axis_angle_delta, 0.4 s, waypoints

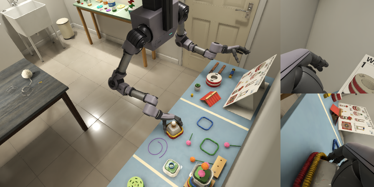R 406 -329 32, 59 -14 -80, 31 95 6, 96, tips 15 -15 121, 26 104 125, 5 99 125, -15 96 122, -38 95 107. L 486 428 192, 86 -3 -51, -16 -96 -22, 96, tips 15 12 123, 26 -105 124, 5 -106 125, -16 -106 122, -40 -102 103. Base. Camera 838 -886 1151, -54 42 -73, 71 70 -13

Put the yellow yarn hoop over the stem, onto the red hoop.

right position: 0.0 -0.1 -0.4; rotation: -0.68 0.62 -0.39 0.1; gripper: 8.8; thumb: 0.1 0.1 0.0; index: -0.1 -0.4 0.1; middle: 0.0 -0.1 0.0; ring: 0.0 0.1 0.0; little: 0.0 0.0 0.0
left position: 0.0 0.0 0.0
base: 0.0 0.0 0.0
